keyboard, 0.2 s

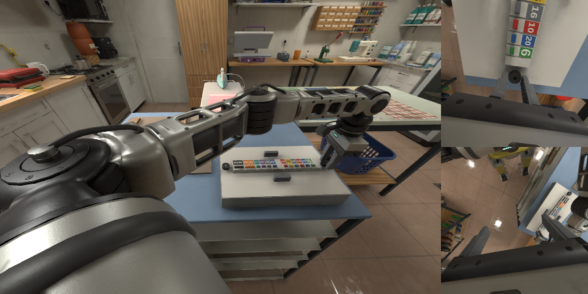R 206 -17 43, 0 100 0, -67 0 74, 110. L 356 347 349, 0 100 0, 4 0 100, 29. Base. Head 48 39. Camera 426, 0 63 78, 100 0 0

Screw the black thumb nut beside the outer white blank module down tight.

L> w2 q26
